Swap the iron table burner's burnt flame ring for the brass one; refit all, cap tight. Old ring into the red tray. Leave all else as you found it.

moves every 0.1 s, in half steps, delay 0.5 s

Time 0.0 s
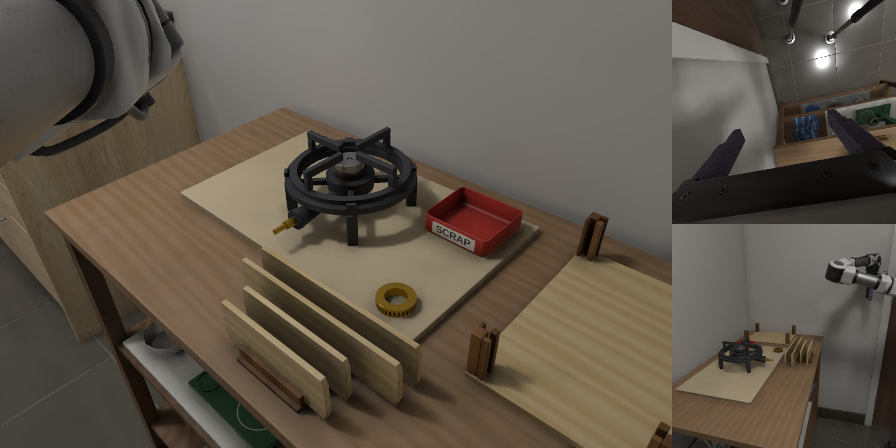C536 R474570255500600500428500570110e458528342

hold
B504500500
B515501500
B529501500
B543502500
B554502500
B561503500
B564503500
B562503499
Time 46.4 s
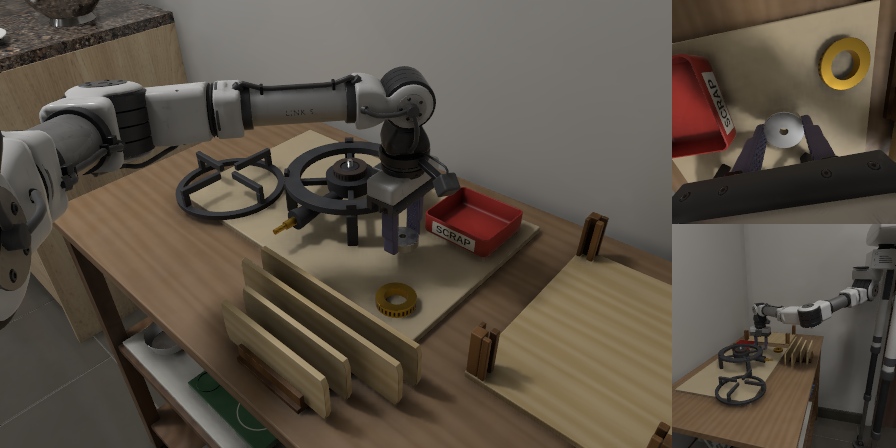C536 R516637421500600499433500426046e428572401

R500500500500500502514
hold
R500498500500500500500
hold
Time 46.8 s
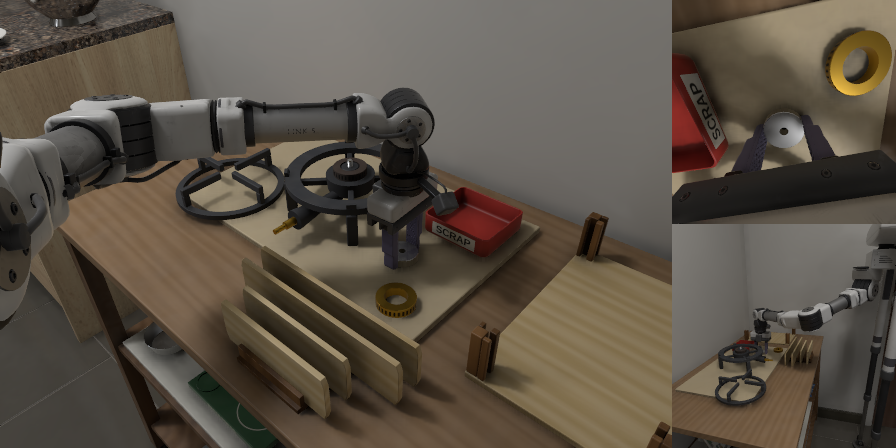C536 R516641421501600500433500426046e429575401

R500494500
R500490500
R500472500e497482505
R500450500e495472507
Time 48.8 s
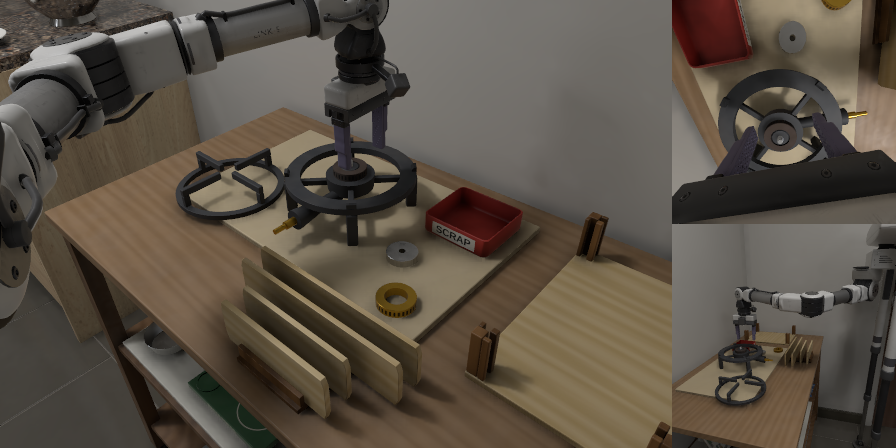C536 R500611451500600500433500426074e424558403

hold
hold
R500522500
R500542500
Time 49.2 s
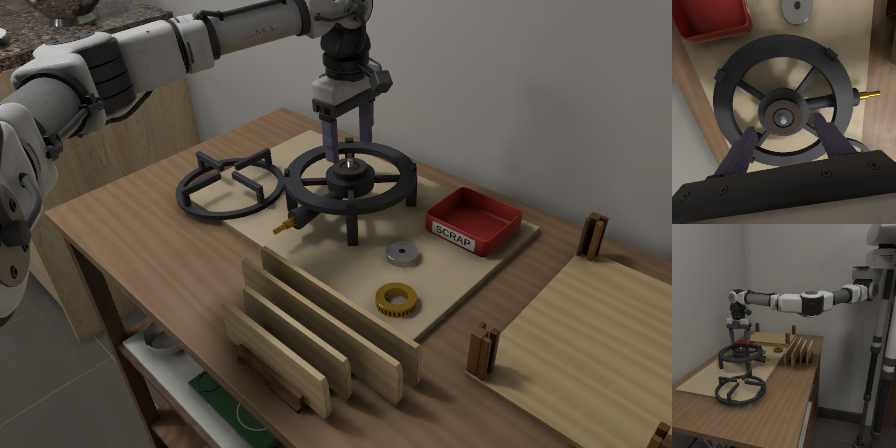C536 R497613457500600500433500426074e425558403

R502548498
R502536500
R500520500
hold
hold
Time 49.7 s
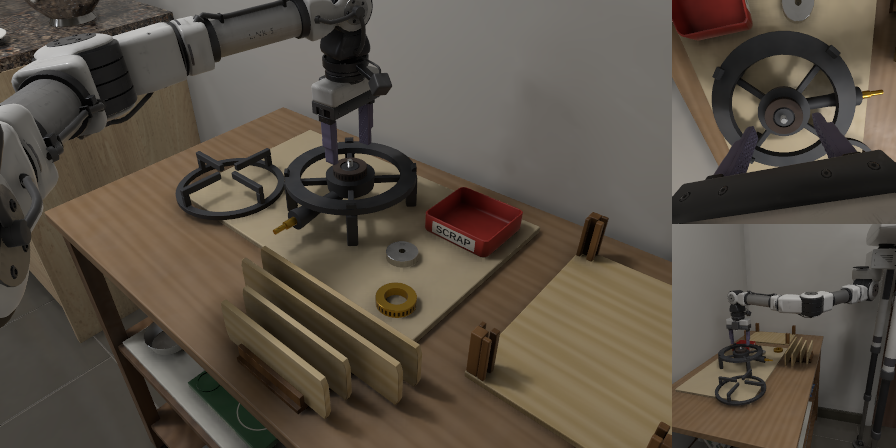C536 R497616457500600500433500426074e425561403

R500500500500500500460
R500500500500500500460
R500500500500500500460
hold
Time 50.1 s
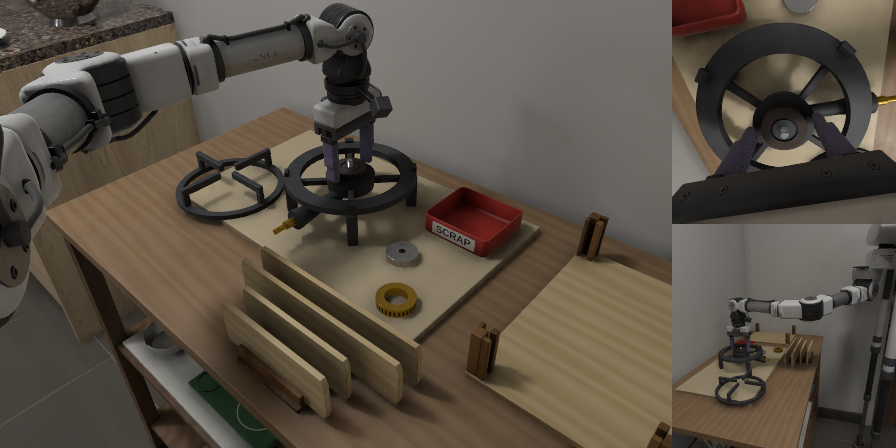C536 R497623457500600500433500426074e425563403

hold
R500500500500500500460
R500500500500500500490
R500500500500500500490
R500500500500500500490
hold
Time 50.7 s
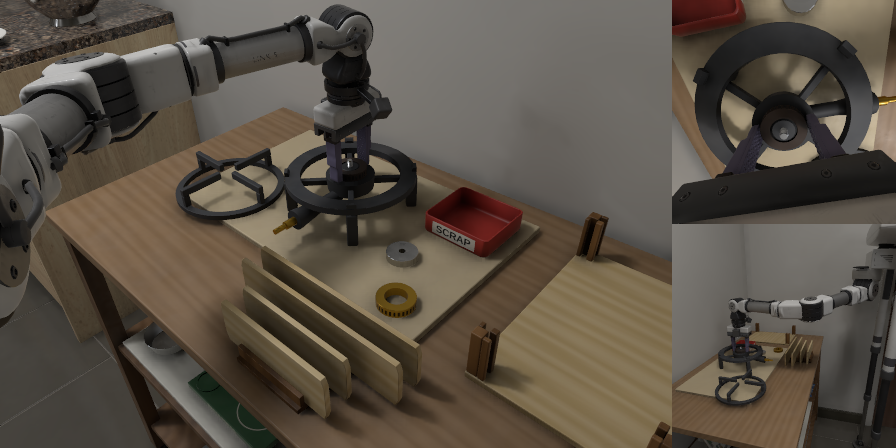C536 R497623457500600500433500426057e425563403

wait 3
R500474500e501482504
R504448499e499468504
R526438489e513464506
R554448474
R581470463
R596490456
R601502453e577496500
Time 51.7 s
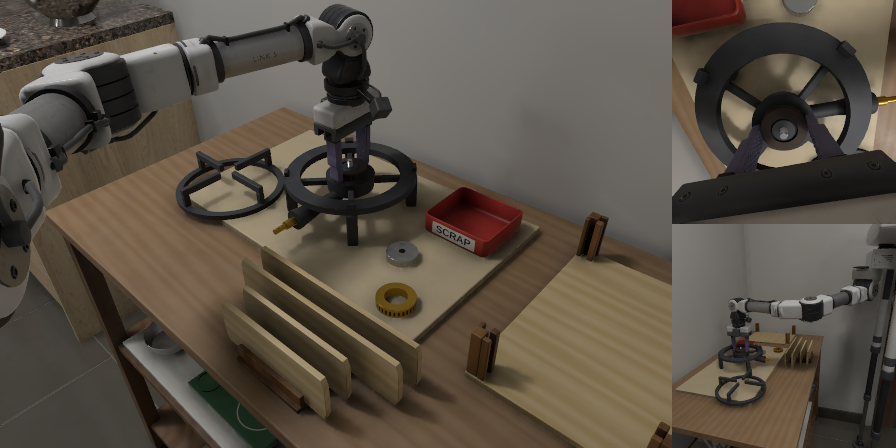C536 R497619457500600500433500426057e425560403

R604504455
R604502455
R601506453
R594520457e580504484
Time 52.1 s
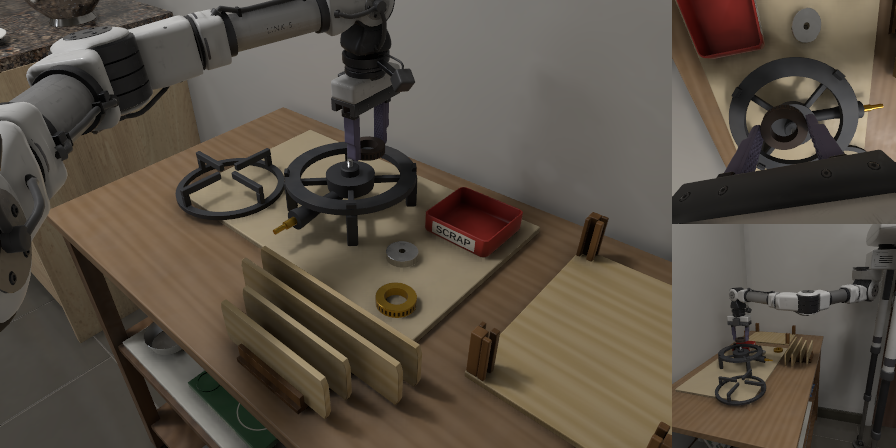C536 R509611451500600500433500426057e435557404

R583536463
R555552476
R528564487
R508558497
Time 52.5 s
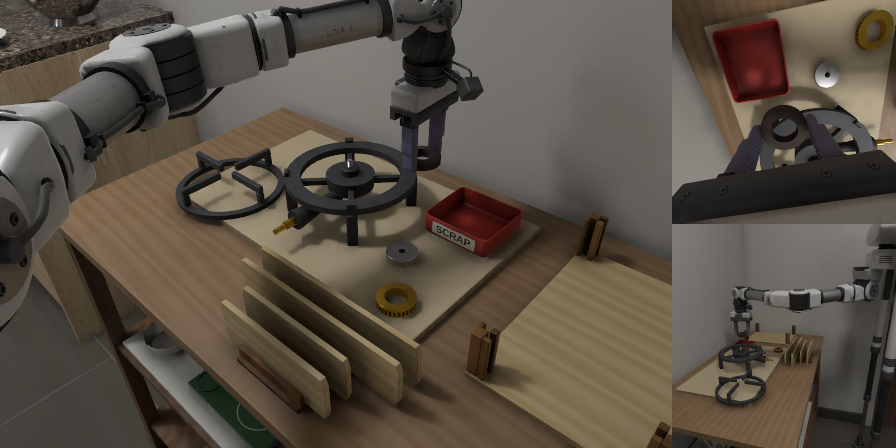C536 R531611442500600500433500426057e452557402

R502542498
R500520500
hold
hold
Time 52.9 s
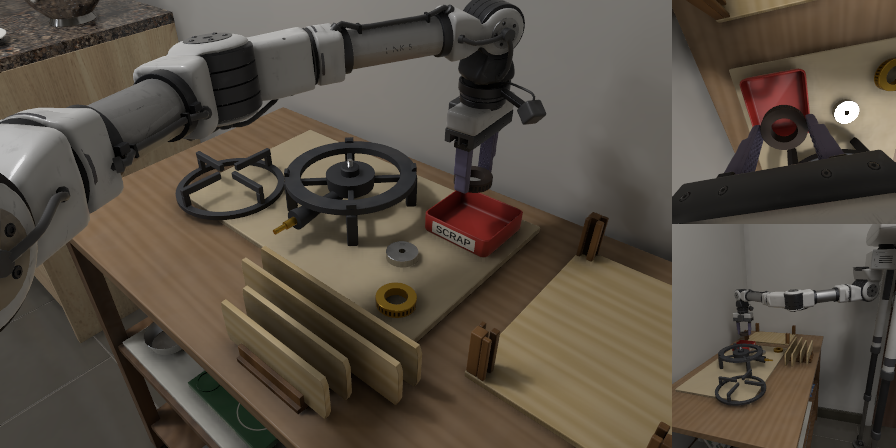C536 R546620435500600500433500425057e464561399

R498498500
R498502500
R500520502
R504538501500500502500e515508493
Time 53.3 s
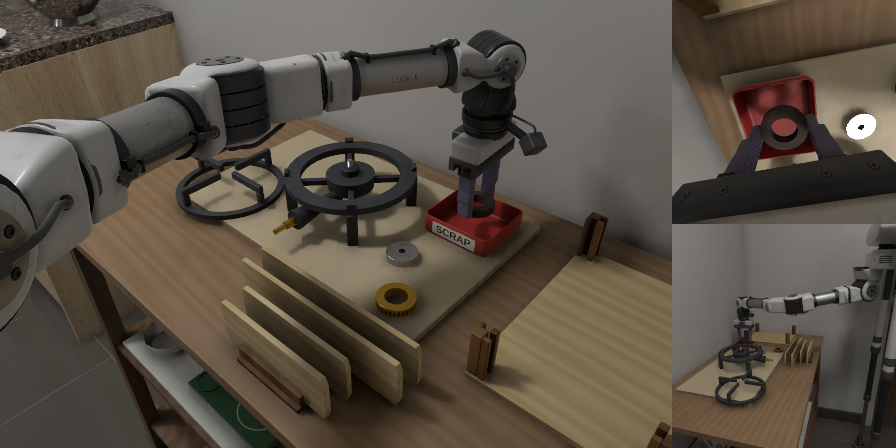C536 R547628435500600500433500426057e464565398

R504546501
R502542500
R498534498
R498524500
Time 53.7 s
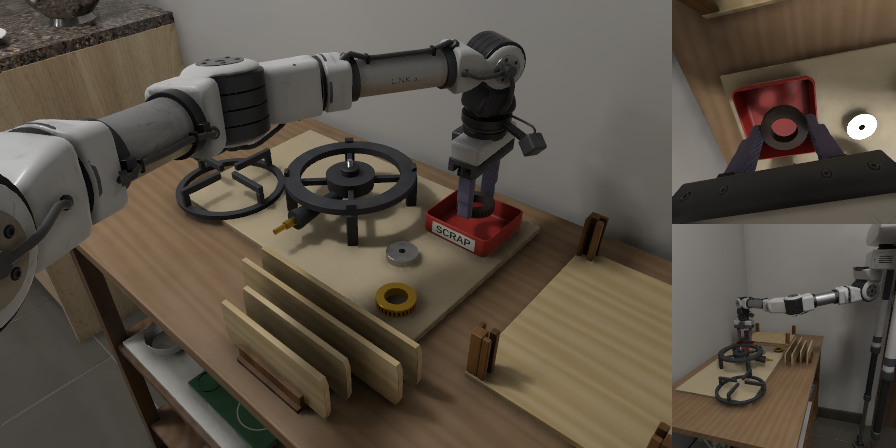C536 R546629435500600500433500425057e464565398

hold
hold
R500502500500500500510
R500502500500500500509
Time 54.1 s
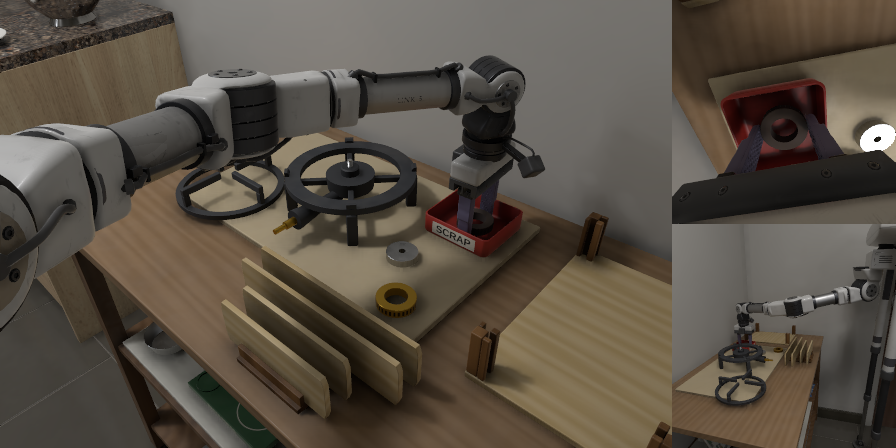C536 R547638435500600500433500426057e467569396

hold
R502498500
R502494500
R500490500500500500506
R498472500
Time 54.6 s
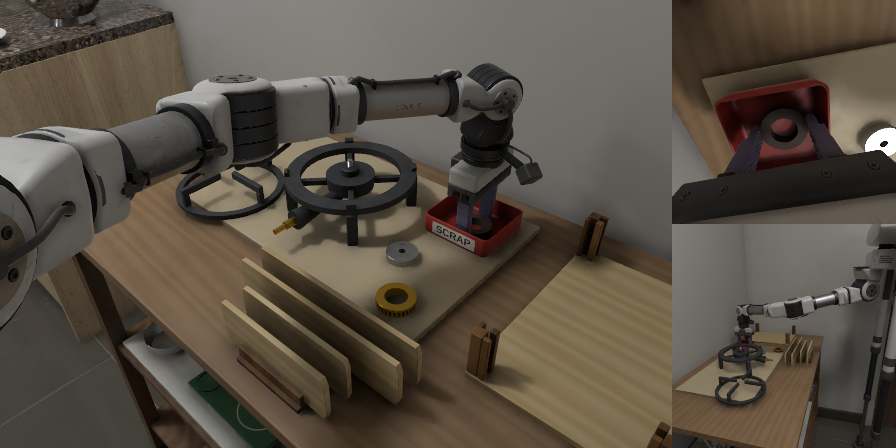C536 R547639435500600500433500426057e467569396

R497452496
R487438484
R472438468e449476521
R452458450e425484524
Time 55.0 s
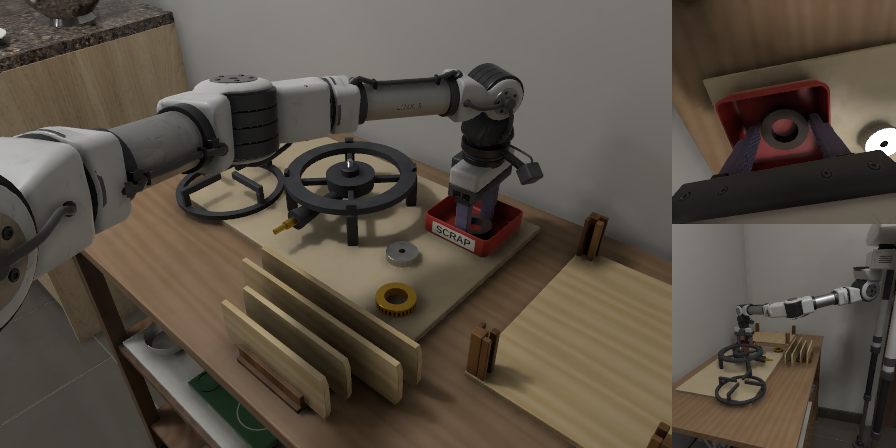C536 R547639435500600500433500426066e467569396

R439482434e414502520
R434496425498500500500e411510514
R433500423e418512509
R431502423e419512504
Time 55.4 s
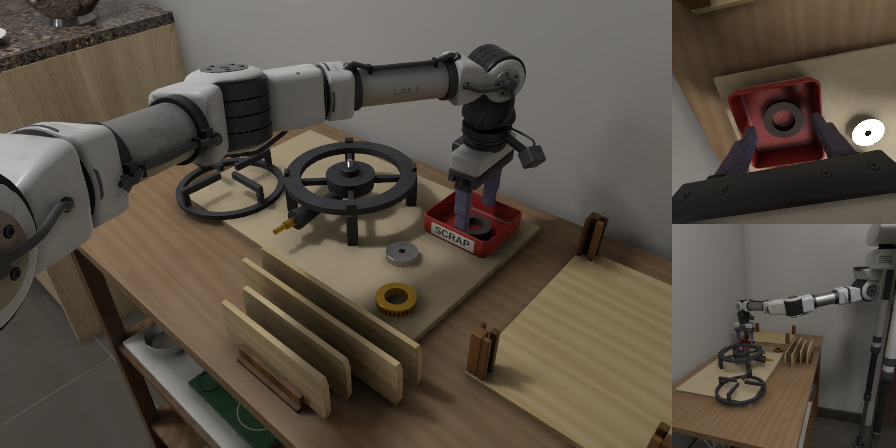C536 R545629433500600501433500426072e460565399

R431502423e423514500
R434502427e430514496
R439504430498500500500e438510495
R449514440
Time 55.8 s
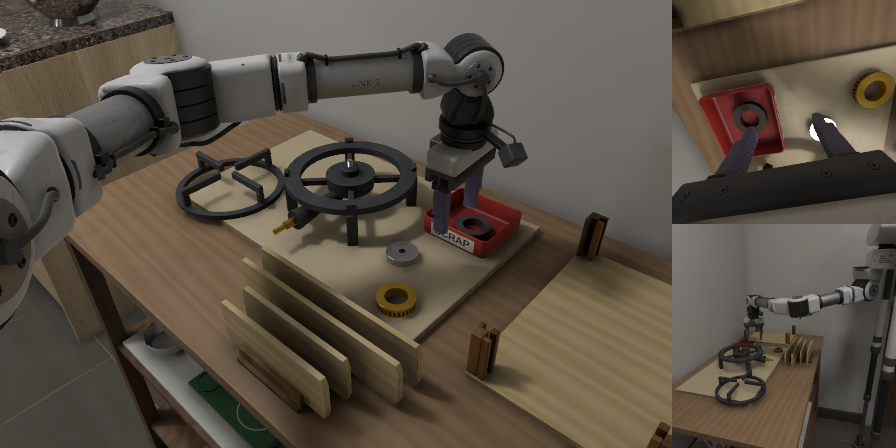C536 R533625420500600501433501426072e442565403

R459522454
R475528472
R487528486
R497520494
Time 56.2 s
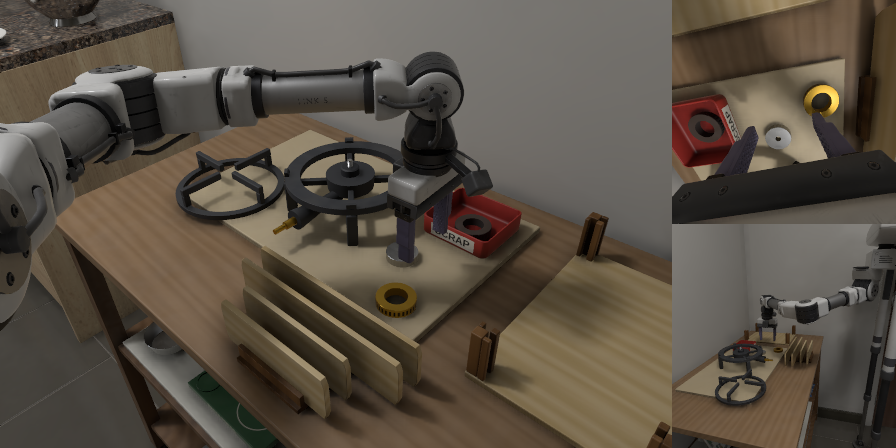C536 R519625404500600501433501426072e428568402

R500508498
hold
hold
R500522500
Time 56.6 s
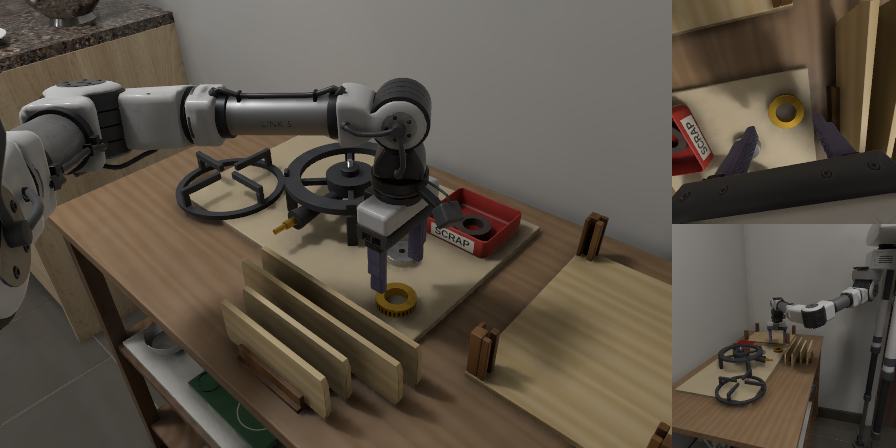C536 R512629396500600500433500426072e422571401

R502544502
R502548502e503518495
R502536502e502508498
R500520500
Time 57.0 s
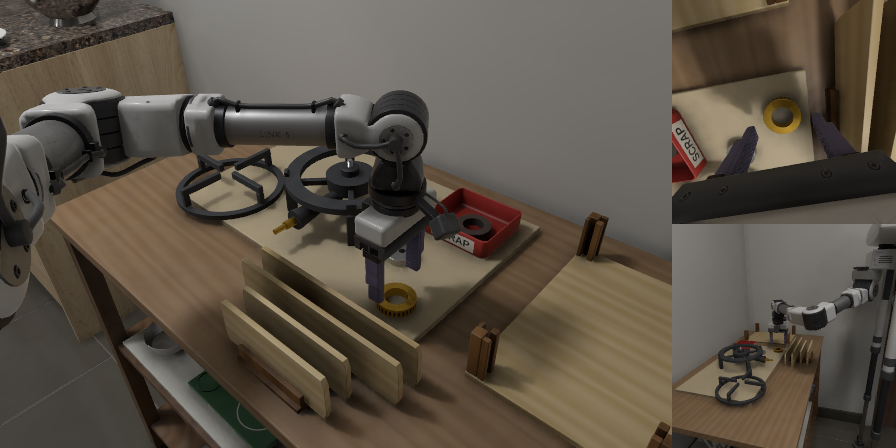C536 R511631395500600500433500426072e422572401

hold
hold
R500500500500500500460
R500500500500500500460
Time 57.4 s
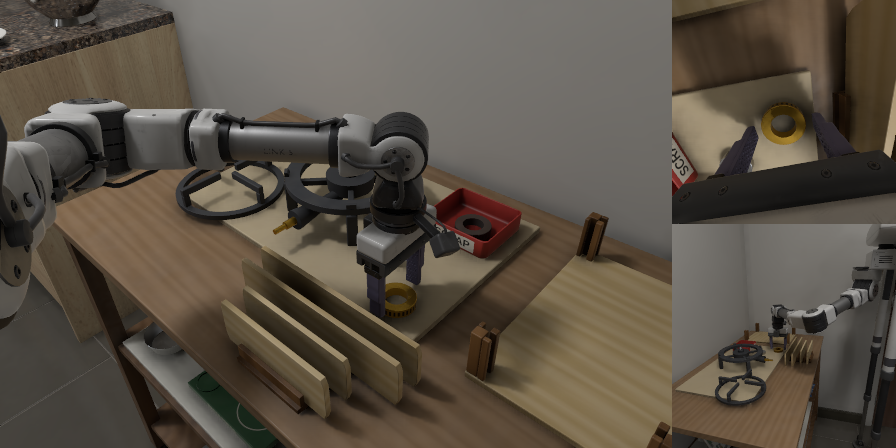C536 R512639396500600500433500426072e422575400

R500500500500500500460
hold
R500500500500500500460
R500500500500500500490
R500500500500500500490
R500500500500500500490
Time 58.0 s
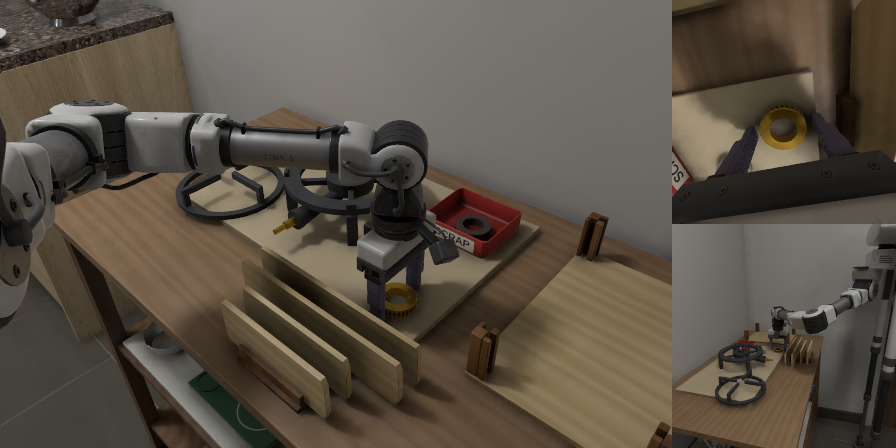C536 R512640396500600500433500426071e422576400

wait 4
R500476500
R500450500
R500426502
R500412502e498460511
R499402506e500450512
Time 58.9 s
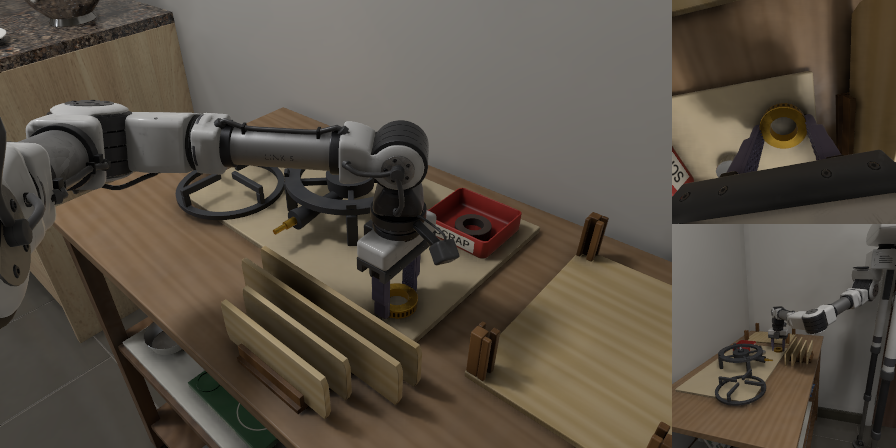C536 R512640395500600500433500426053e422576400

R497404517e498450511
R490428546e489460506
R481458577e482472501
R477482596e482482499
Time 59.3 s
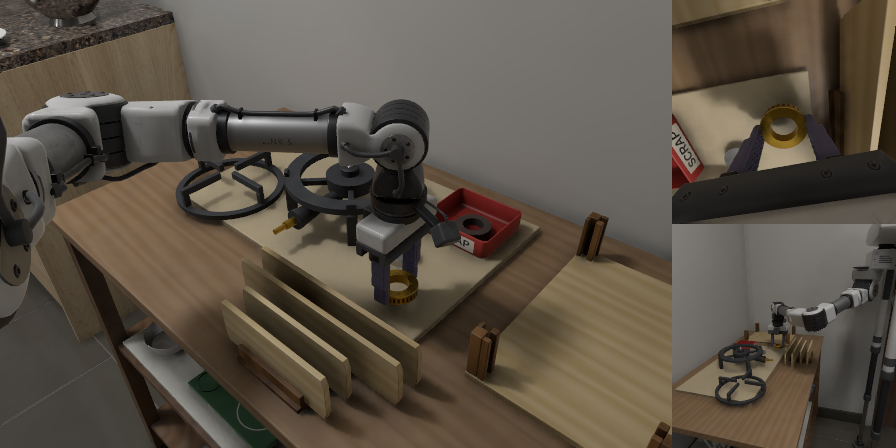C536 R512629396500600500433500426053e422570401

R476494602e486492499
R476500604e492494499
R476500602e496490501
R476500602e502490502
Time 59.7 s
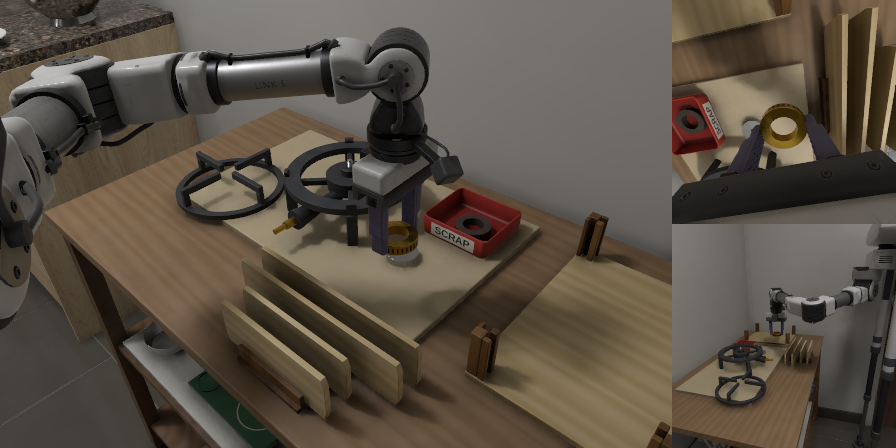C536 R510612402500600500433500426053e420562402

R475500600e509492503
R477500598e511490502
R478500593e519488505
R480502581
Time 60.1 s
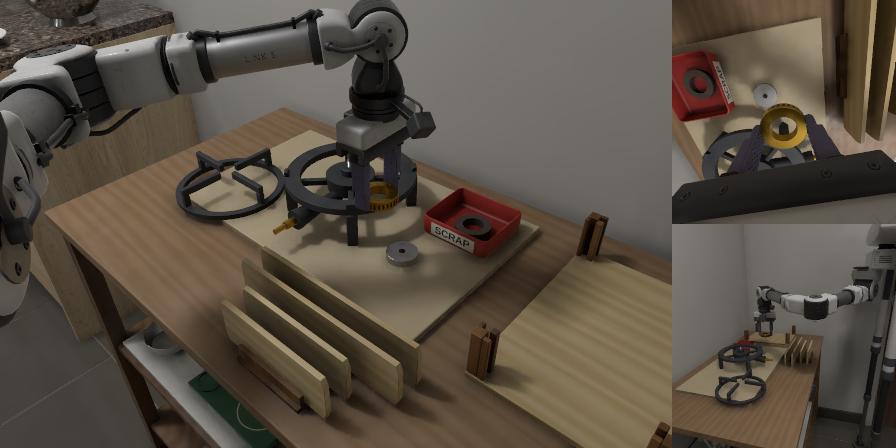C536 R505611423500600499433499426053e418560402

R485506566
R490514545
R493518528
R496512513
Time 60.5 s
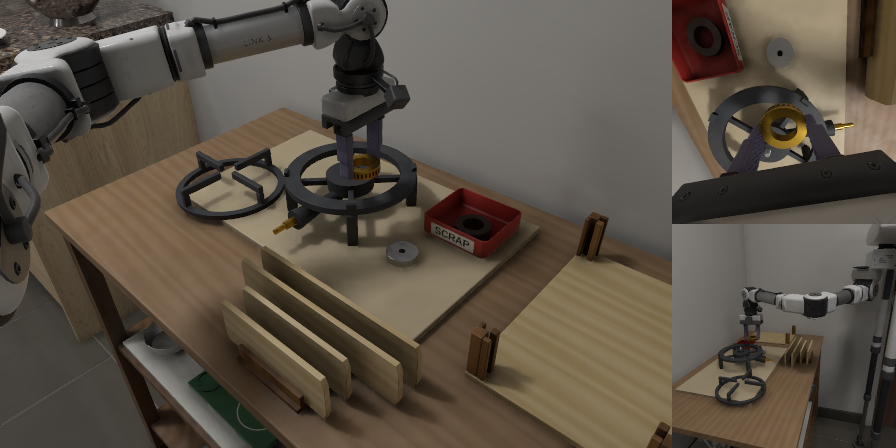C536 R500611444500600500433500426053e421558403

hold
hold
hold
R500516500
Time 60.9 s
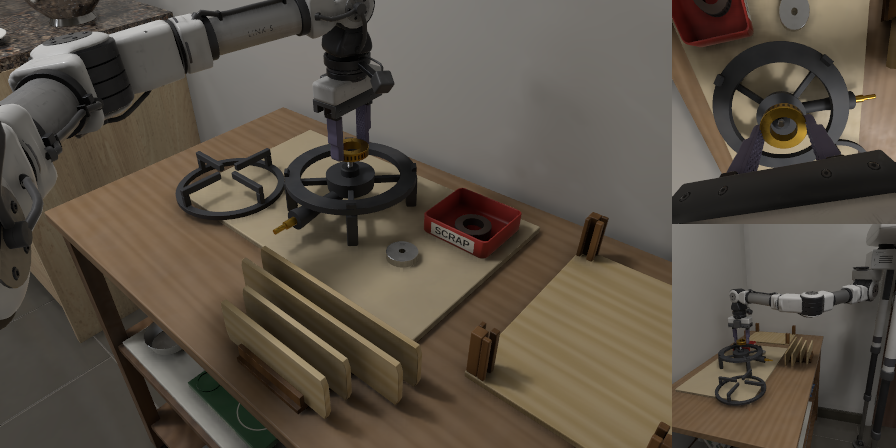C536 R497613456500600500433500426053e424558403

R500532500
R500538500
R500532502
R498524502e502506500
R500518500
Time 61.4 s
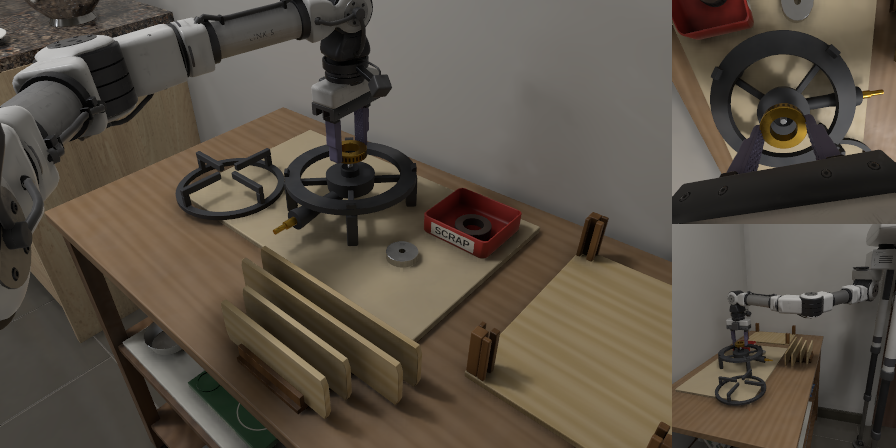C536 R497614457500600500433500426053e425559403

R500508500
hold
hold
R500504498498500498515
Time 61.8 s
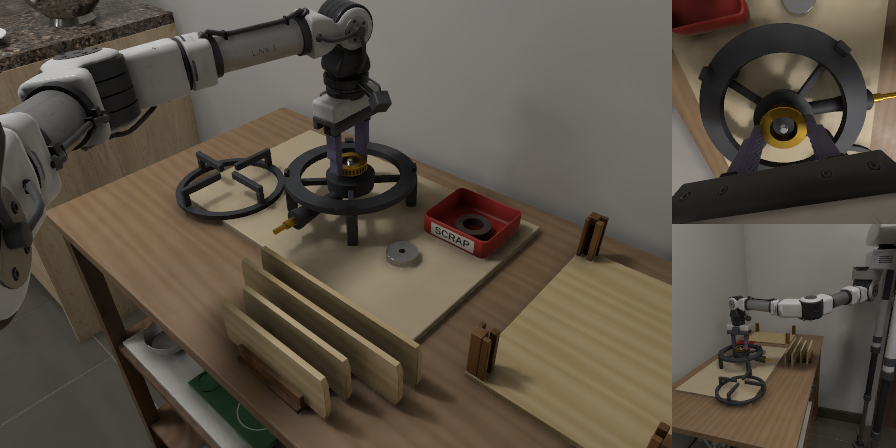C536 R497622457500600500433500426053e425563403

hold
R500502498
R500500500500500500500
R500496500
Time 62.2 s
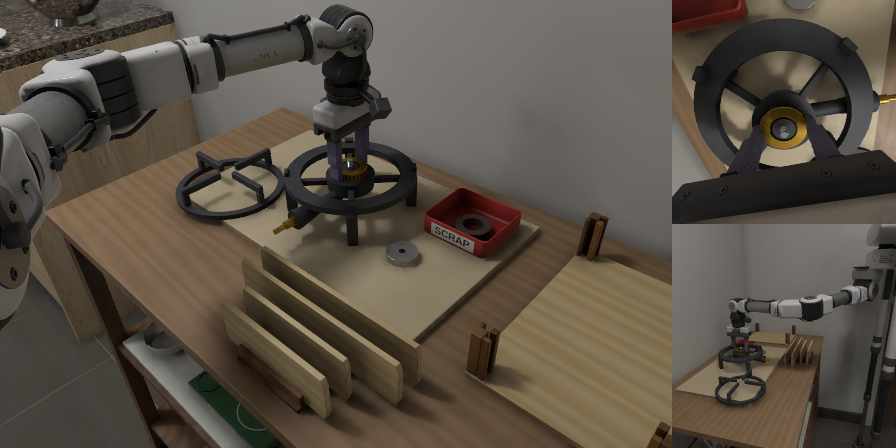C536 R497623457500600501433500426053e425562403

R500490500500500500496
R500470498
R503450493
R518450466
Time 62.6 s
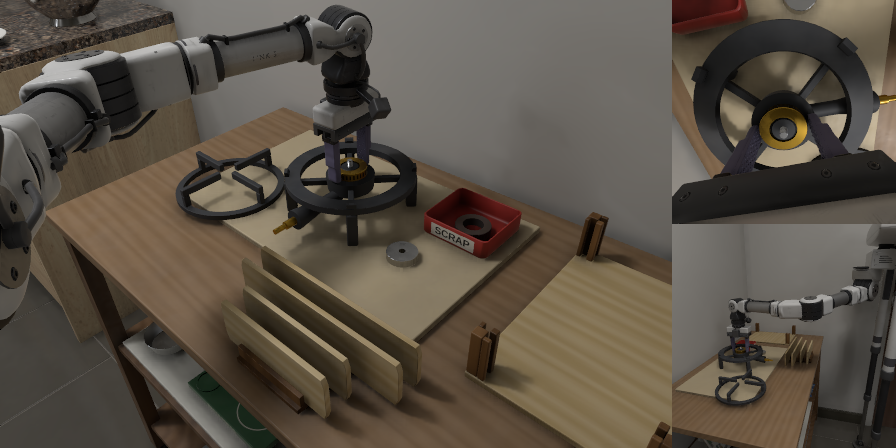C536 R497623457500600500433500426068e425563403

R535464437e494484501
R548482414e498494500
R550494406e502502500
R553500401e510508500
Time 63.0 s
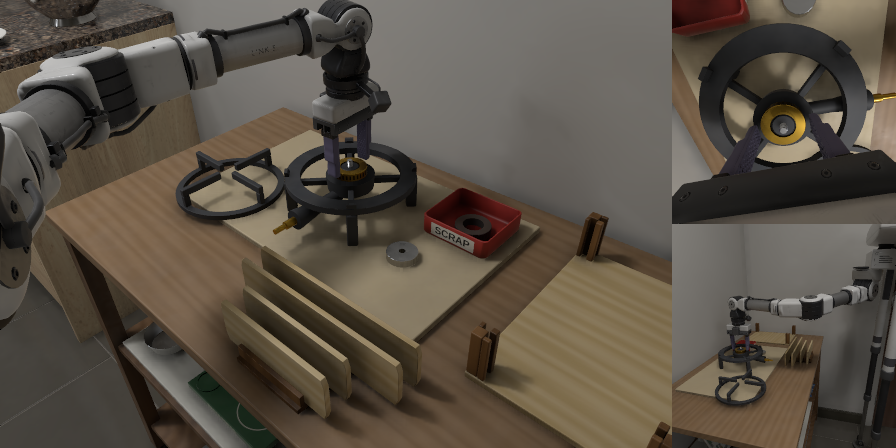C536 R497617457500600500433500426064e425560403

R551508401e516508501
R545530413
R537554432
R521570460
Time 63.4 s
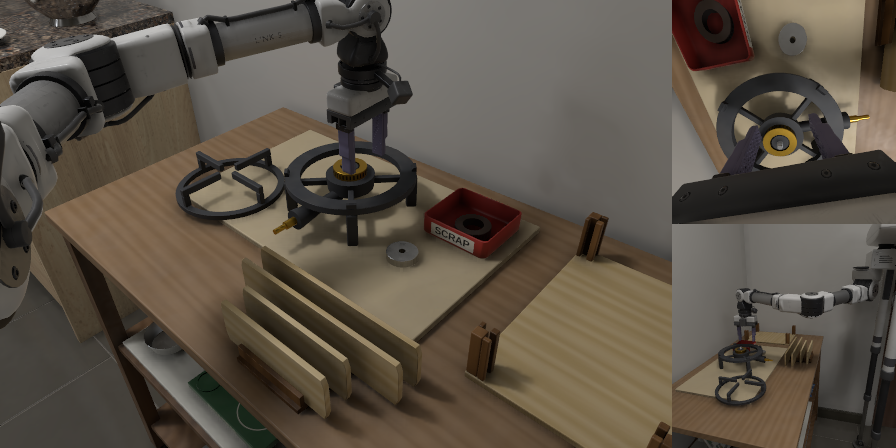C536 R506612441500600500433500426064e424559403

R509572482
R501560496e503524495
R500542500
R498522502
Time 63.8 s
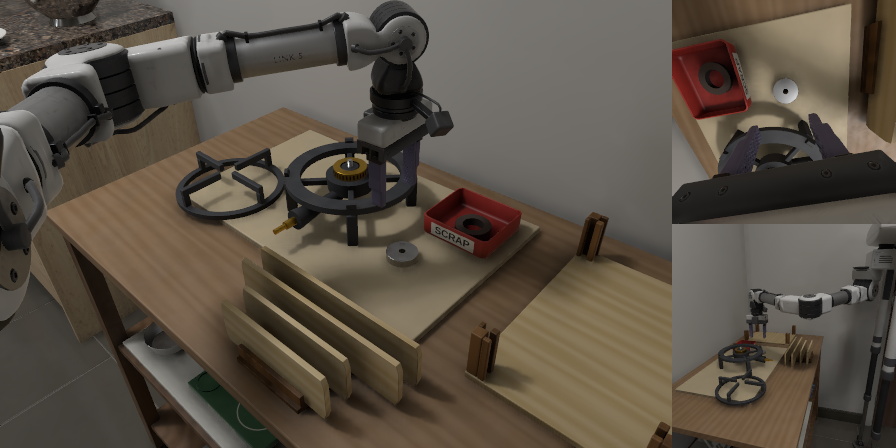C536 R515618423500600500433500426064e428563403

hold
hold
hold
R500520500
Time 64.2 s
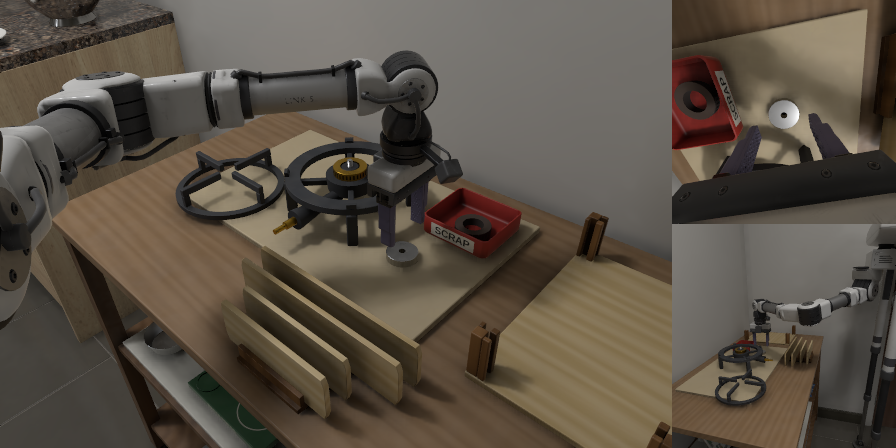C536 R516630421500600500433500426064e429569402

R500542500
R502548498
R502536498
R500518500
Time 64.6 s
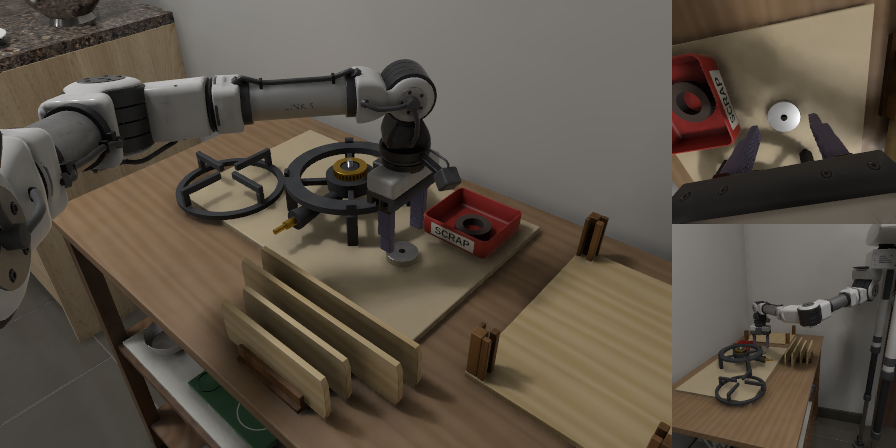C536 R516631421500600500433500426064e428570402

hold
hold
R500500500500500500460
R500500500500500500460
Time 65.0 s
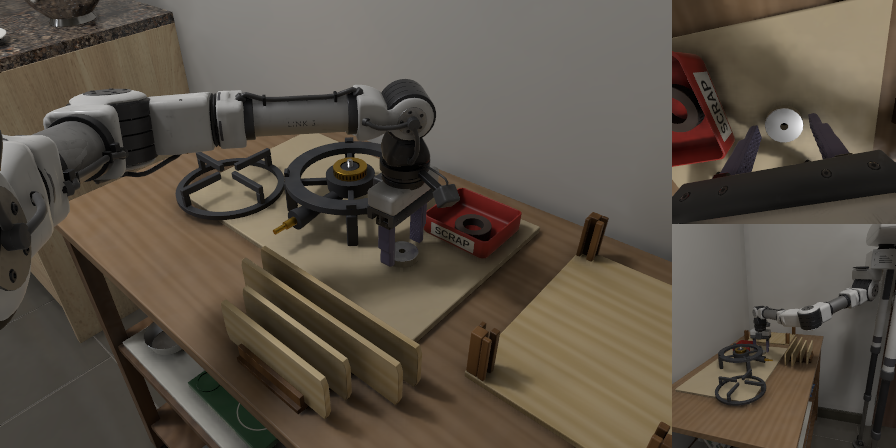C536 R516640421500600500433500426064e429574401

R500500500500500500460
hold
R500500500500500500460
R500500500500500500490
R500500500500500500490
R500500500500500500490
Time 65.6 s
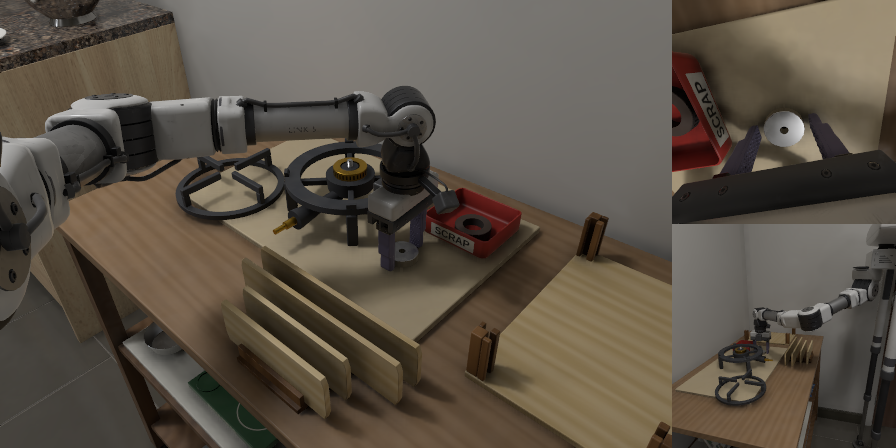C536 R516640421500600500433500426062e429574401

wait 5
R500476500
R500450500e495472507
R500424500e496458511
R500412500500498500500e498456511
R500412502500490500500e499460508
